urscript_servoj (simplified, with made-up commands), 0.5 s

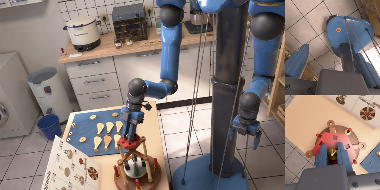R joints -11 10 119 -4 -99 6, 553 -143 279, 50 2 -87, 5 -100 0, 21. L joints 8 -34 143 0 -108 -8, 220 235 175, 0 0 -100, 0 -100 0, 94. Torso joints 829. Base. Camera 1005 470 1008, -56 -60 -57, -65 75 -14
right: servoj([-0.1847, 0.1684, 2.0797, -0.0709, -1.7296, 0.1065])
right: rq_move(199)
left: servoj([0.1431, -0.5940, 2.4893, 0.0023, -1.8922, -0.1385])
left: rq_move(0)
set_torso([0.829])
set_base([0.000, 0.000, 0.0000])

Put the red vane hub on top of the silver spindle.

right: servoj([-0.1868, 0.1335, 2.0374, -0.0713, -1.6514, 0.1134])
right: rq_move(255)
set_base([0.000, 0.000, -0.0001])
